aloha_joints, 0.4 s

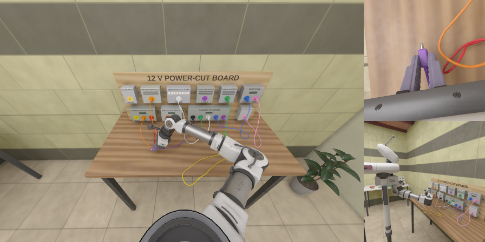R joints 47 77 -91 110 96 -70 -40, 684 184 857, -8 50 -86, 99 17 1, 13. Torso joints 638. Base. Camera 255 5 1438, 76 4 -65, 6 -100 0
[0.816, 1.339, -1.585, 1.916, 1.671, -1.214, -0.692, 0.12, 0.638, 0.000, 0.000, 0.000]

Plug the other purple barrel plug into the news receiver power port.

[0.871, 1.460, -1.450, 2.054, 1.699, -1.222, -0.340, 0.00, 0.637, 0.000, 0.000, 0.000]
